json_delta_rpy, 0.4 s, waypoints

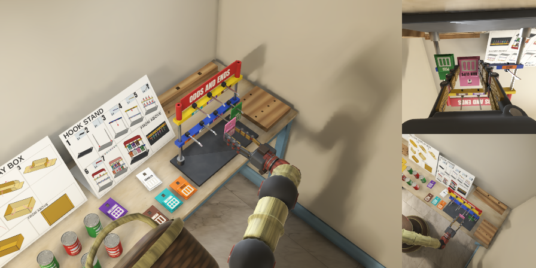R 636 -440 115, 97 22 1, -22 97 -1, 50. Base. Camera -220 281 1481, 53 -35 -78, -54 -84 1

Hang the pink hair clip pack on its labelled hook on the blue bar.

{"arm": {"position": {"x": 10.2, "y": 2.7, "z": 2.7}, "grip": 0.35}, "base": {"forward": -0.1, "left": 0.2, "turn_left": 0.0}}
